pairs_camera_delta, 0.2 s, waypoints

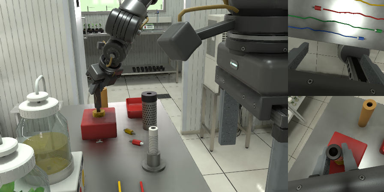R -169 -23 951, -44 58 69, 71 -24 66, 25. L 111 70 290, 2 94 33, -7 -33 94, 110. Base. Camera 1323, -2 -94 -33

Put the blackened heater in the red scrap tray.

R: position x=+8 y=-31 z=+2 rotation rx=-1.8 ry=+2.1 rz=-1.3 grip=-5 | L: position x=+1 y=+0 z=+0 rotation rx=+0.0 ry=+0.0 rz=+0.1 | base forward=+0 left=+0 turn_left=+0.0
